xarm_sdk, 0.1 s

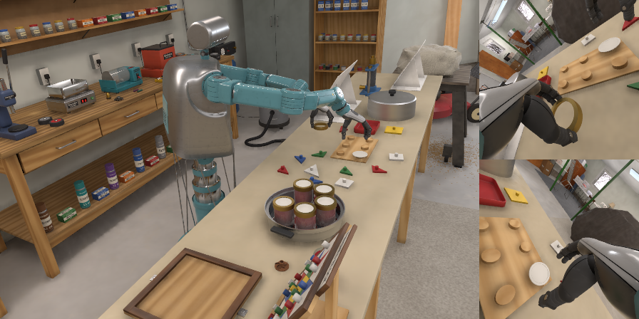R 641 -333 116, 0 1 -100, 93 -36 -1, 81, tips 15 -1 124, 24 95 125, 6 95 126. L 608 -76 89, 0 0 -100, -96 28 0, 66, tips 15 -6 124, 23 -86 125, 6 -86 125. Base. Camera -259 -1718 818, 23 87 -44, 95 -29 -8
right.set_servo_cartesian([641.1, -333.0, 116.0, -179.5, -0.6, 68.7])
right.set_gripper_position(716)
right.move_thumb(14.7, -0.9, 124.3)
right.move_index(24.0, 94.8, 125.2)
right.move_middle(6.2, 95.2, 125.5)
left.set_servo_cartesian([608.4, -75.5, 89.4, -179.8, 0.3, -106.1])
left.set_gripper_position(580)
left.move_thumb(14.9, -5.7, 124.4)
left.move_index(23.4, -86.5, 125.3)
left.move_middle(5.7, -86.1, 124.8)
base.move(0.0, 0.0, 0.0)

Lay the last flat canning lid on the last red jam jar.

right.set_servo_cartesian([655.3, -345.0, 91.0, -179.8, -0.1, 49.2])
right.set_gripper_position(714)
right.move_thumb(14.6, -0.9, 124.3)
right.move_index(24.0, 95.0, 125.1)
right.move_middle(6.1, 94.7, 124.7)
left.set_servo_cartesian([608.5, -75.5, 89.0, -179.8, 0.3, -106.1])
left.set_gripper_position(448)
left.move_thumb(16.9, -40.9, 118.6)
left.move_index(22.0, -68.2, 123.5)
left.move_middle(5.4, -68.1, 120.9)
